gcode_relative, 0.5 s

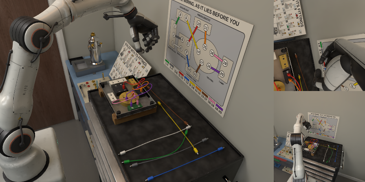R 688 214 236, 2 -51 -86, 85 46 -25, 8, tips 25 45 154, 25 88 157, 9 62 105, -14 57 94, -30 55 85. Base. Camera 238 -651 740, 34 72 -60, 91 -42 0

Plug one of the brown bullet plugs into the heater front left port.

G91 G1 X45.0 Y2.9 Z4.0 A3.9 B-5.6 C34.3 S8.5
